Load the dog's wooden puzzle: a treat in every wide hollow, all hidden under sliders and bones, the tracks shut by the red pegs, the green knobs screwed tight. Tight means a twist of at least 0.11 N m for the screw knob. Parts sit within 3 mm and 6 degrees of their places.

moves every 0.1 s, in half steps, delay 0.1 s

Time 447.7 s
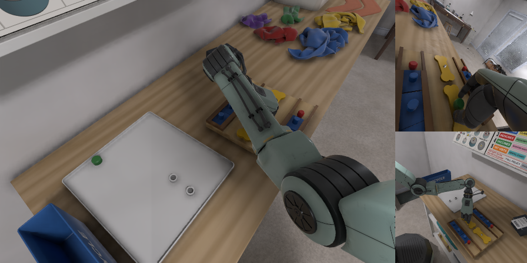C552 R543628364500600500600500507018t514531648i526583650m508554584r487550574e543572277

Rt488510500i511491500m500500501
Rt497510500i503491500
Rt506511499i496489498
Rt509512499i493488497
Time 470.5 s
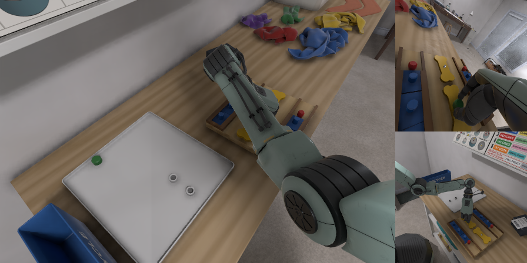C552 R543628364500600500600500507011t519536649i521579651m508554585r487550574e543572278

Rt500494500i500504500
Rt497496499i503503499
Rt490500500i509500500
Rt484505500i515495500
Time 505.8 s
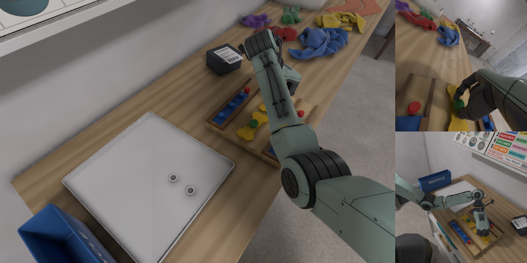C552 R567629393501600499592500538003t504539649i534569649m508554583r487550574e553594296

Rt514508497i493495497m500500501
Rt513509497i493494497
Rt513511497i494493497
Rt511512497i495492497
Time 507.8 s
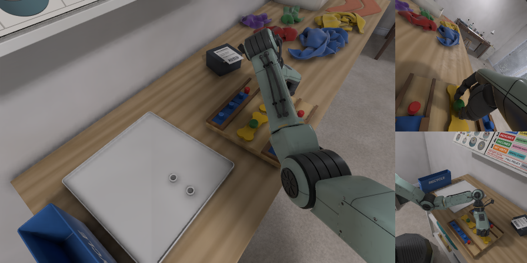C552 R566629393501600499592500538005t504538649i533571650m508554584r487550575e553594296

Rt514509497i493494497
Rt513510497i493493497
Rt512511496i495492497
hold
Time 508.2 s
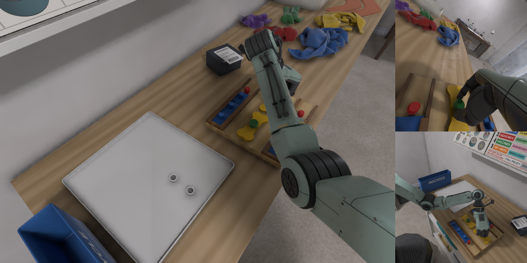C552 R567629393501600499592499538012t514534649i524575649m508554584r487550575e553594296

Rt503499499i498504500
Rt501496500i499506501
Rt499497500i502506500
Rt492500500i507502500
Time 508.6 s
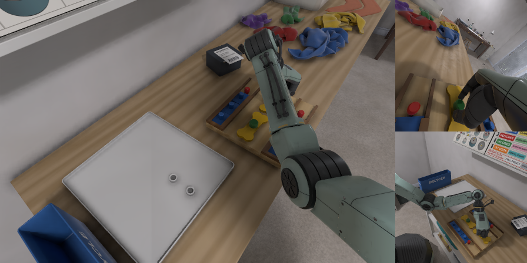C552 R567629393501600500592499538017t518531648i521580650m508554584r487550575e553594296

Rt485505500i514496500
Rt483509500i516492500
Rt488510500i511491500
Rt498510500i503491499
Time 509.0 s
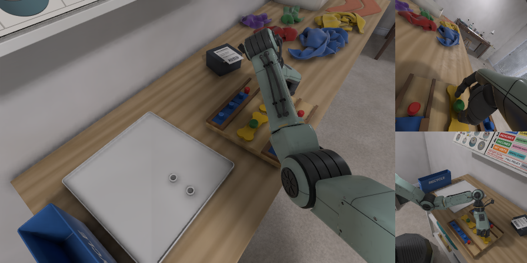C552 R567629393501600500592499538010t501535649i537576650m508554584r487550575e553594296

Rt507511499i496489498
Rt510512499i493488497
Rt511508500i495493498
Rt511507500i496495498
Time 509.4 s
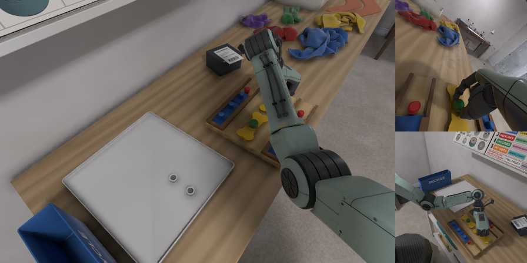C552 R566629393501600499592500538000t501542649i536567649m508554584r487550575e553594296

Rt512506499i495496498
Rt512507498i494496497
Rt513507498i493496497
Rt514508497i493495497
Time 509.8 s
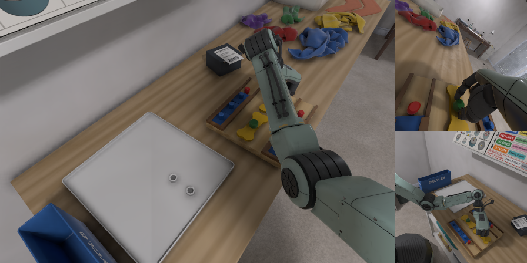C552 R567629393501600499592500538006t506538649i532571649m508554584r487550575e553594296

Rt514509497i493494497
Rt513511497i494493497
hold
Rt504500500i497503501
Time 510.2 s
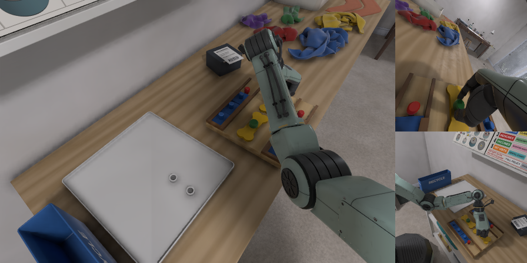C552 R567629393501600499592499538012t516534649i523576649m508554584r487550575e553594296

Rt502497500i499505501
Rt501496499i500506500
Rt495498500i505503500
Rt488502500i512498500
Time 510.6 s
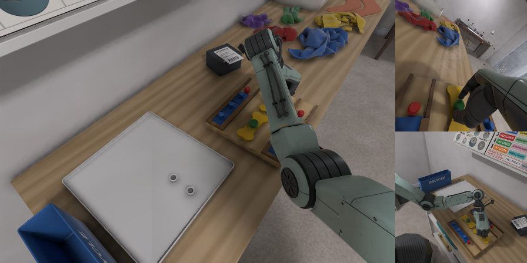C552 R567629393501600500592499538018t518530648i521581650m508554584r487550575e553594296

Rt483507500i516493500
Rt485510500i514491500
Rt493510499i506491499
Rt503511499i498490498
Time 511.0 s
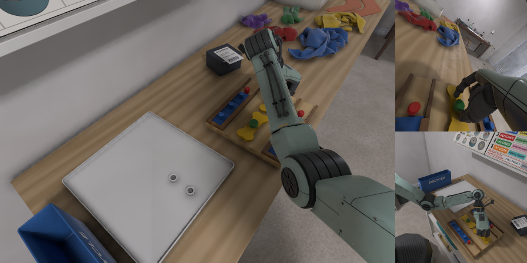C552 R567629393501600500592499538008t499537649i539574650m508554584r487550575e553594296

Rt509512499i493488497
Rt512508500i494492498
hold
Rt511506500i495495498
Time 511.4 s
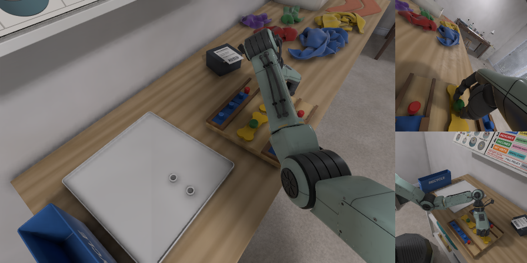C552 R566629393501600500592500538001t502541649i535568649m508554584r487550575e553594296

Rt512507499i495495498
Rt513507498i494496497
Rt514508498i493495497
Rt514509497i493494497
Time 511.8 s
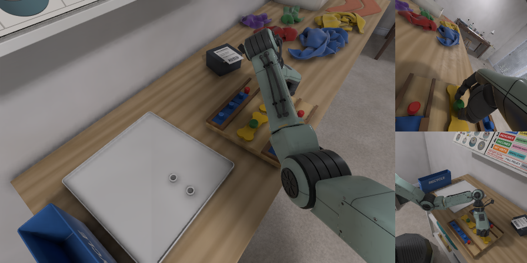C552 R567629393501600499592500538007t507537649i531572650m508554584r487550575e553594296

Rt513510497i493493497
Rt512512497
Rt506500499i496502500
Rt503498499i498505500
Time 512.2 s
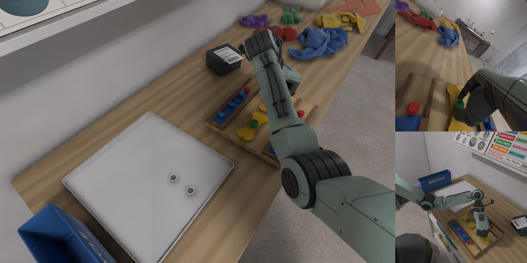C552 R567629393501600499592499538012t516533649i522576649m508554584r487550575e553594296

Rt501496499i499506500
Rt498498500i503504500
Rt491501500i509500500
Rt485506500i515495500
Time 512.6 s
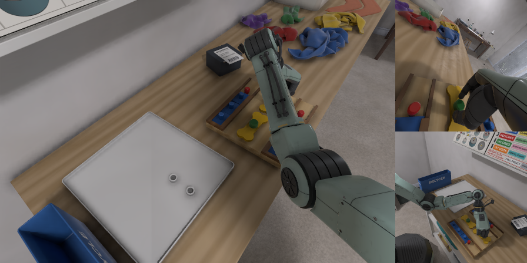C552 R567629393501600500592499538019t516530648i523581650m508554584r487550575e553594296

Rt483510500i515491500
Rt490510500i510491500
Rt499510500i501490499
Rt508511500i495489498
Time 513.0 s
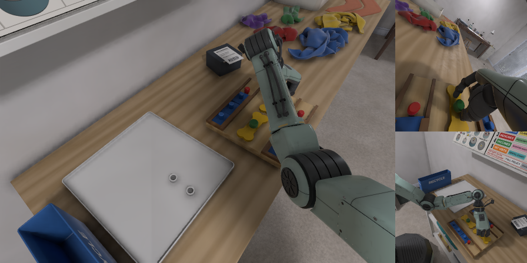C552 R567629393501600500592500538005t499539649i539572650m508554584r487550575e553594296

Rt510512499i493489497
Rt511508500i495494498
Rt511507500
Rt512506499i495496498
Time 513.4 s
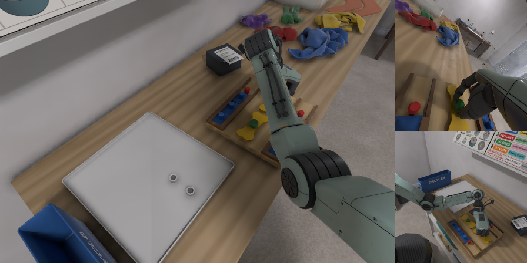C552 R566629393501600499592500538001t502541649i535568649m508554584r487550575e553594296

Rt513507498i494496497
Rt514507498i493496497
Rt514508497i493495497
Rt513510497i493493497
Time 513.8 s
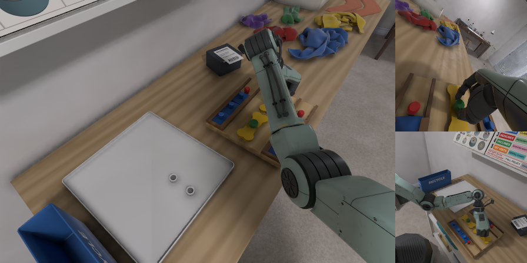C552 R567629393501600499592500538009t508536649i530573649m508554584r487550575e553594296

Rt512511497i494492497
hold
Rt503499499i497503500
Rt501497499i499506500
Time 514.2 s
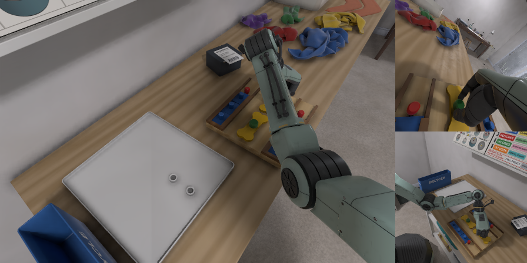C552 R567629393501600500592499538013t517533649i521576649m508554584r487550575e553594296

Rt500497499i501506500
Rt494499500i507503500
Rt487503500i513497500
Rt483508500i516492500
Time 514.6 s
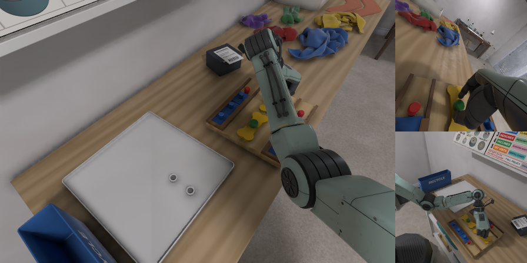C552 R567629393501600500592499538018t514530648i525581649m508554584r487550575e553594296

Rt487511500i512490500
Rt495511500i504491500
Rt505511500i497490499
Rt510512499i493489497
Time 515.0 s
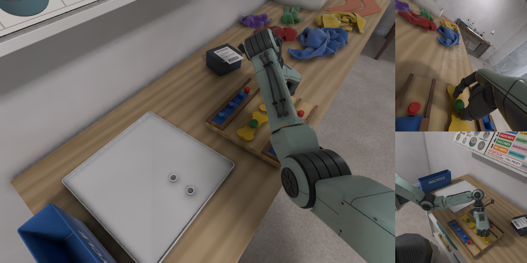C552 R567629393501600500592500538003t499540649i539571650m508554584r487550575e553594296

Rt512508500i495492498
Ri496495498
Rt511506500i495495498
Rt512507498i494496497
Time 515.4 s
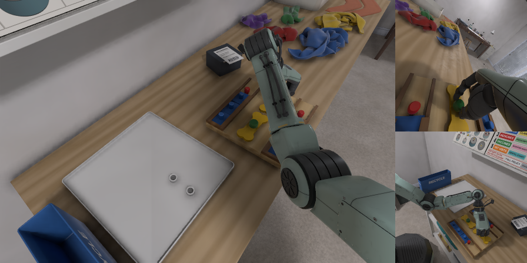C552 R566629393501600499592500538002t502540649i535568650m508554584r487550575e553594296

Rt513507498i493495497
Rt514508498i493495497
Rt514509497i493494497
Rt513511497i494493497
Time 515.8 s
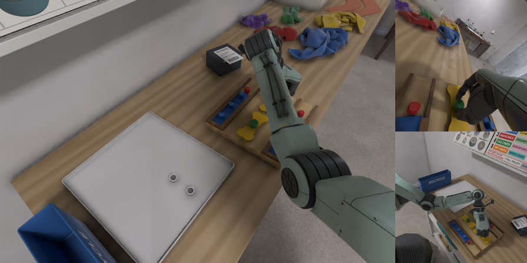C552 R567629393501600499592500538010t510535649i528574650m508554584r487550575e553594296

Ri496492497
Rt505500499i497502500
Rt503497499i499505500
Rt502496499i500506500
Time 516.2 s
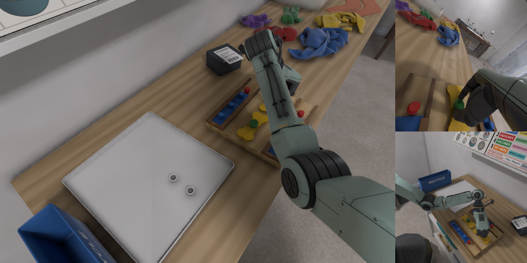C552 R567629393501600500592499538014t517532649i521577650m508554584r487550575e553594296

Rt497498500i504504500
Rt489502500i510499500
Rt483507500i515494500
Rt484510500i515490500
